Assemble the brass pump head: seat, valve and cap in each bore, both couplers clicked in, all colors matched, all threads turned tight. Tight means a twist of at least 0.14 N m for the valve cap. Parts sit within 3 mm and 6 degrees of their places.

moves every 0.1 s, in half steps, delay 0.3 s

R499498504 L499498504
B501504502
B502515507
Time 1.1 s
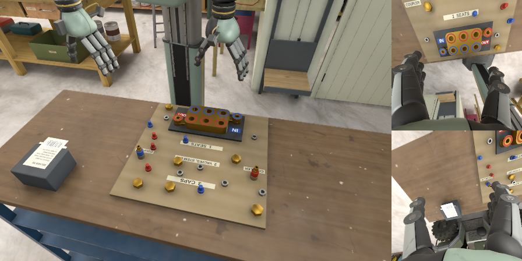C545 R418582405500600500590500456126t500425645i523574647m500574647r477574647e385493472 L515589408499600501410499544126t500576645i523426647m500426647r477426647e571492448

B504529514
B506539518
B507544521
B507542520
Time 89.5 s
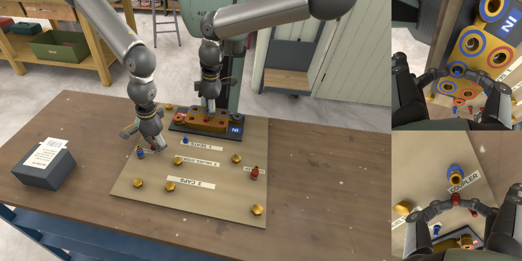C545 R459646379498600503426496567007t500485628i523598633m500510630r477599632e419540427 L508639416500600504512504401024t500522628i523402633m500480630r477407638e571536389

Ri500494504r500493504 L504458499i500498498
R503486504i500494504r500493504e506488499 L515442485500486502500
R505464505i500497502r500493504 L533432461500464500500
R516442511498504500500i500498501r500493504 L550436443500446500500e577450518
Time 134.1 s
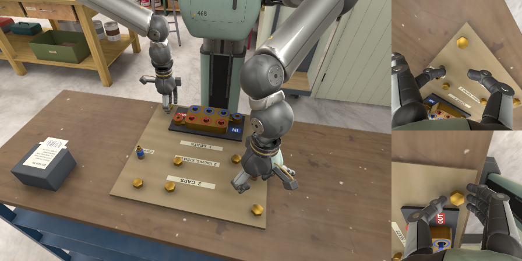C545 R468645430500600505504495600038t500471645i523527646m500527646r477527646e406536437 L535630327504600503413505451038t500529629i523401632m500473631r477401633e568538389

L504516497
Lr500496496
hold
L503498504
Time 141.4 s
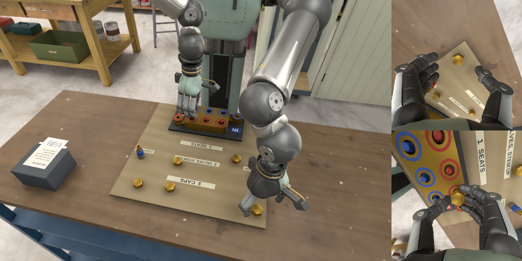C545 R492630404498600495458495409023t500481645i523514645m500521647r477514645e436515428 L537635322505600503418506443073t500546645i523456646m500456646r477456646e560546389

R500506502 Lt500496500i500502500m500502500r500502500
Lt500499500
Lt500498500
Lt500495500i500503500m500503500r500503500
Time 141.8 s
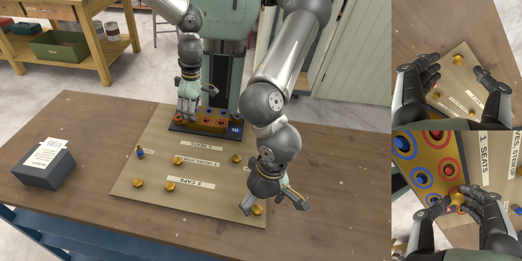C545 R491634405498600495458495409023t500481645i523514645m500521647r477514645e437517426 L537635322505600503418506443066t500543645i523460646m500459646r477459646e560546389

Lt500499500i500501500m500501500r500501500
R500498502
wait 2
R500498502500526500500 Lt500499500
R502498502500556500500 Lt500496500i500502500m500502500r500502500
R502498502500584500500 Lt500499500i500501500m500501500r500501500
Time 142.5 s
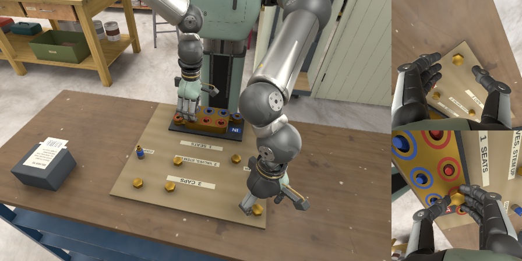C545 R491633405498600495458495409023t500481645i523514645m500521647r477514645e437517427 L537635322505600503418506443061t500540645i523462646m500461646r477461646e560546389

R502498502500604500500 Lt500496500i500505500m500505500r500505500
R502498500500612500500 Lt500495500m500505500r500505500
R502498500500616500500e498522492 Li500505500m500505500r500505500
R500498500500616500500 Lt500495500i500505500m500505500r500505500
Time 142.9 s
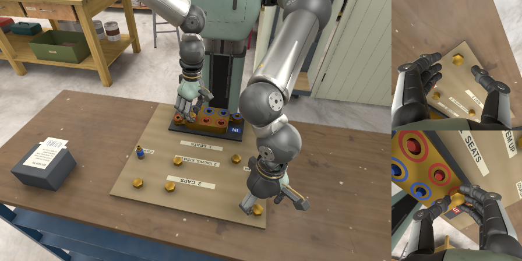C545 R492633404496600497415495447023t500481645i523514645m500521647r477514645e436521425 L537635322505600503418506443058t500538645i523463646m500463646r477463647e560546389

R500498500500614500500 Lt500495500i500505500m500505500r500505500
R498498500500614500500 Lt500495500i500505500m500505500r500505500
R498498500500616500500 Lt500499500i500500501m500501500r500501500
R498498500500614500500e485524499 Lt500495499i500502500m500502500r500502500
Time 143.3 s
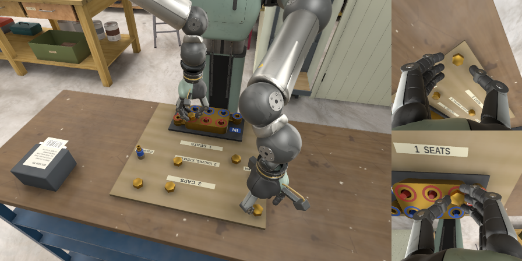C545 R492634404495600502405495530023t500481645i523514645m500521647r477514645e434526423 L537635322505600503418506443047t500533645i523469646m500469646r477469647e560546389

R498498500500614502500 Lt500498500i500501500
R496498503500616502500e484516501 Lm500501500
R496498503500614500500e483504505 Lt500495499i500503499m500503499r500503499
R496498503500616500500 Lt500499500i500501500m500501500r500501500
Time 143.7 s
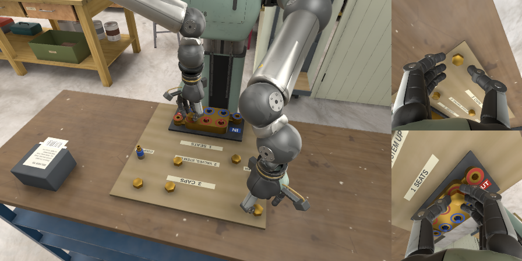C545 R492634404498600505462495592023t500481645i523514645m500521647r477514645e430532423 L537635322505600503418506443040t500529645i523471647m500471646r477471647e560546389

R497498505500616500500e476522505 Li500501500r500501500
R497498505500616500500e479518506
R499498506500616500500e487498507
R499498506500616500500 Lt500501500
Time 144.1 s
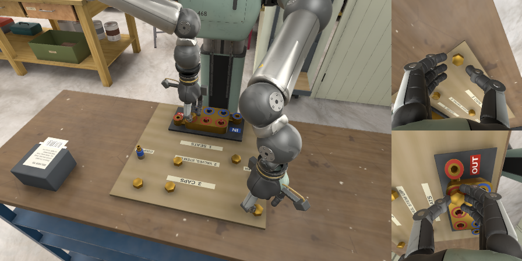C545 R491634404502600505545495589023t500481645i523514645m500521647r477514645e426535424 L537635322505600503418506443037t500527645i523473646m500473646r477473646e560546389

R499498506500614500500e486516503
R499498506500616500500
R501498506500614500500e498496502
R501498506502616500500e504488501
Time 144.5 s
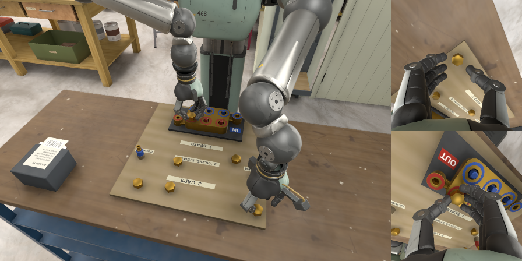C545 R491634404505600501597495523023t500481645i523514645m500521647r477514645e423536425 L537635322505600503418506443038t500528645i523473646m500473646r477473646e560546389

R503498506500614500500
R503498506500608500500e509494496
R503498504500598500500t500506498m500493498e514482497
R505498503500560500500t500502499m500497499
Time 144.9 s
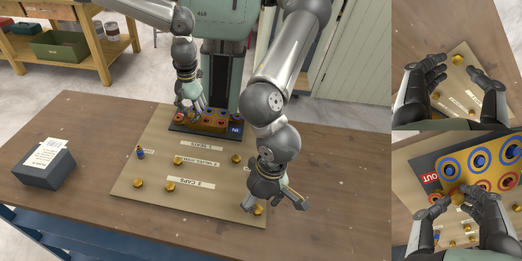C545 R491634404504600497581495442023t500481645i523514645m500521647r477514645e423536426 L537635322505600503418506443038t500529645i523473646m500473646r477473646e560546389

R504498501500520500500t500499500m500501500
Ri500501500r500501500
Rt500499500i500502500m500501500r500502500
Rt500499500m500501500
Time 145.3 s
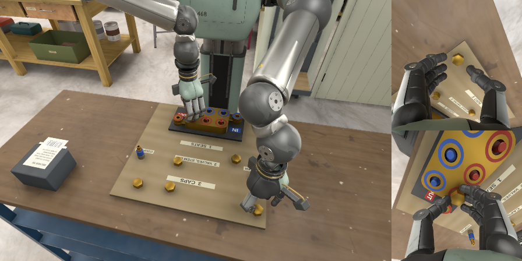C545 R491634405502600495546495411024t500480645i523514645m500522647r477514645e425534425 L537635322505600503418506443038t500529645i523473646m500473646r477473646e560546389

Rt500497500i500504500m500503500r500504500
Rt500494500i500507501m500505500r500507501 L501498506
Rt500494500i500507501m500503500r500507501
Rt500496500i500506501m500500499r500506501
R498496502500492500500t500499500 L501502506
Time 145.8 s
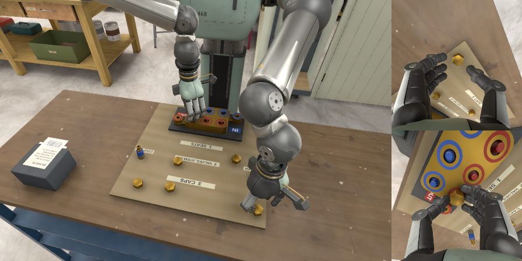C545 R491634404502600496547495412031t500477645i523518645m500525647r477518645e425534425 L537635322505600503418506443038t500529645i523473646m500473646r477473646e560546389

R498486500500462500500 L501518504
R498480500500430500500 L499534504
R500484500500404500500r500501500e501476506 L499536504
R500492502500386502500e511474502 L501532506
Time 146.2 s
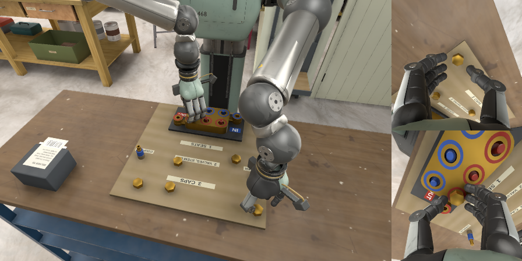C545 R491633404503600496557495418034t500473645i523524646m500525646r477523646e424533425 L537637322505600503418506443038t500529645i523473646m500473646r477473646e560547389

R500496500501380504500e516476499 L501520506
R502498502501382504500 L503512506
R500498502498380502500 L503504504
R500498502498380502500e522474500 L501500506
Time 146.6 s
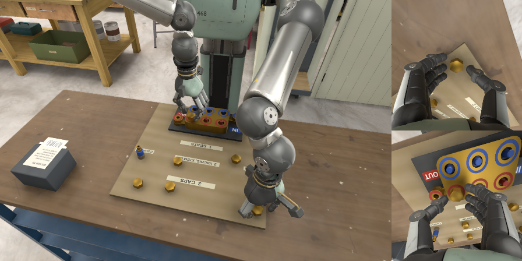C545 R491631404503600499599497483034t500473645i523524646m500525646r477524646e426528426 L536644322505600503418506443038t500529645i523473646m500473646r477473646e558552389

R500498502498382502500
R500498502498380502500
R501500504498382500500e519476504
R500498502498382500500
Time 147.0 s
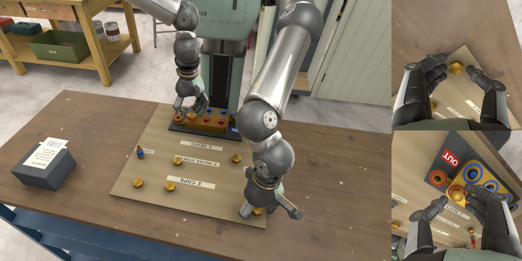C545 R491630404501600501574499567034t500473645i523524646m500525646r477524646e430522426 L536645322505600503418506443038t500529645i523473646m500473646r477473646e558552389

R500498502498382500500
R498498502500380500500e515480503
R499498504500382500500
R500498502500380498500e520476506
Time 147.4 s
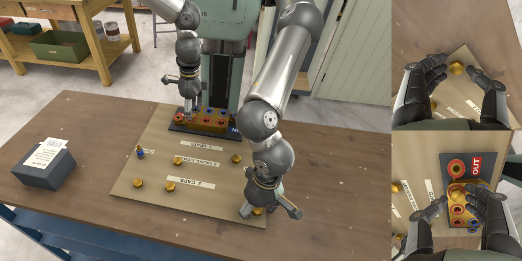C545 R491630404500600500494500600034t500473645i523524646m500525646r477524646e434517427 L536645322505600503418506443038t500529645i523473646m500473646r477473646e558553389

R500500502500380498500
R500502502500384500500
R500512502500396500500
R500520502500418500500t500503499i500498500m500499500r500498500e517498495
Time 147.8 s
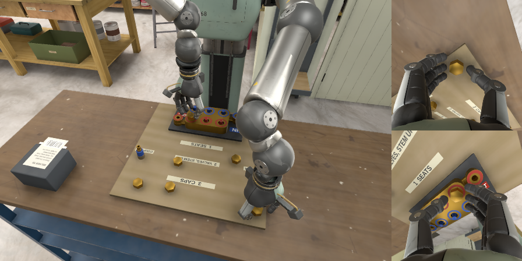C545 R491631404500600500419500558034t500473645i523524646m500525646r477524646e438512429 L536645322505600503418506443038t500529645i523473646m500473646r477473646e558553389

R498514502500454498500t500506499i500496500m500496500r500495500e514498497
Ri500495500e506500499
Rt500505500i500496500m500496500r500495500
Rt500499500i500496500m500496500r500496500
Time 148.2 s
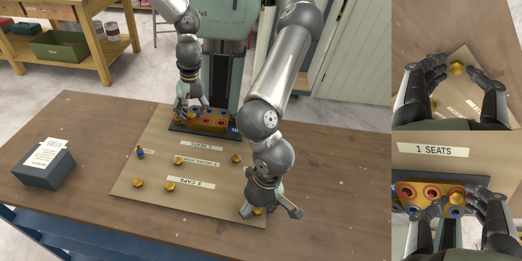C545 R491634404500600500400500502031t500475645i523522646m500524646r477523646e442510429 L536645322505600503418506443038t500529645i523473646m500473646r477473646e558553389

Rm500496500
Rt500501500i500501500m500501500r500501500
Rt500505499i500500499m500499500r500499500
Rt500508498i500498499m500498499r500498499
Rt500509497i500496499m500496499r500496499
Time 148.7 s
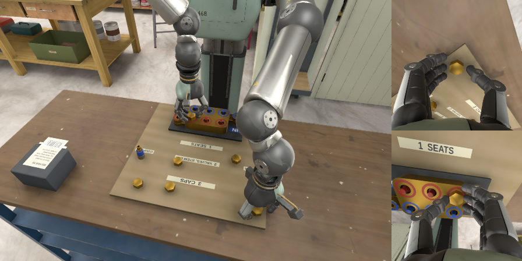C545 R491634404500600500400500501026t500477645i523518646m500520646r477518646e442510429 L536645322505600503418506443038t500529645i523473646m500473646r477473646e558553389

R500498502498506500500
R500498502498530500500t500508498
R500498502500558500500m500495499
R500498502502588500500i500499500
R500498500500608500500m500493498r500499500
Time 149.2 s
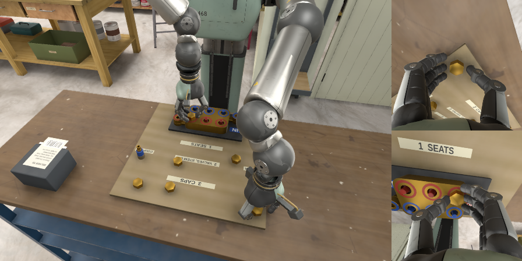C545 R492634404500600500400500506023t500480644i523515645m500521646r477515646e441511428 L536645322505600503418506443038t500529645i523473646m500473646r477473646e558553389

R498500500500618502500i500499500r500498500e482526491
R498498502500620502500i500499500m500492498
R498498502500620500500t500507498
R498500502500620500500i500499500e481524496
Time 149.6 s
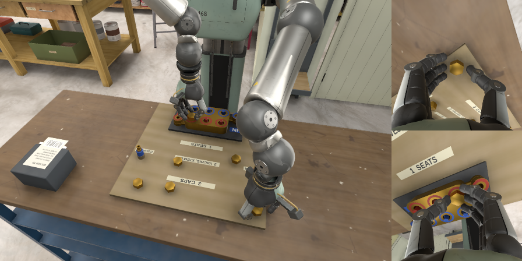C545 R492634404500600500427500568023t500481644i523514645m500521647r477514646e437516427 L536645322505600503418506443038t500529645i523473646m500473646r477473646e558553389

R498498502500618500500
R498498502500620500500
R499500504500620500500
R499498504500618502500e491524494
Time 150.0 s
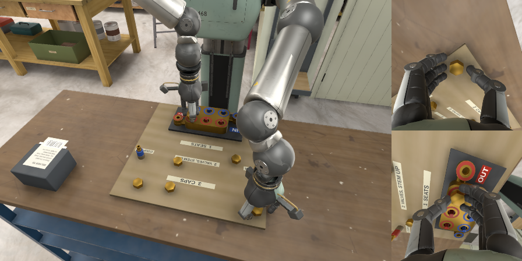C545 R491634404500600500508500600023t500481644i523513645m500521647r477513646e433521426 L536645322505600503418506443038t500529645i523473646m500473646r477473646e558553389

R499498504500620502500
R501500504500620500500e489524496
R501498504500620500500
R501498504500620500500i500499500m500491498r500499500
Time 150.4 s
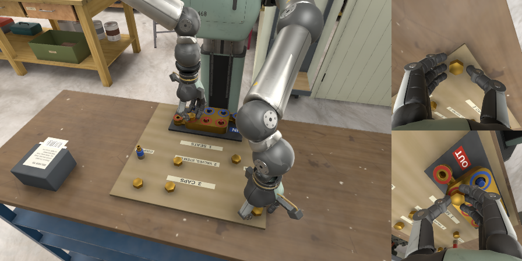C545 R491634404500600500583500556023t500481645i523513645m500522647r477513646e430527425 L536645322505600503418506443038t500529645i523473646m500473646r477473646e558552389

R501500504500618500500e493524497
R503498504500618500500
R503498504500612500500
R502500502500596500500t500505498m500493498e497518496
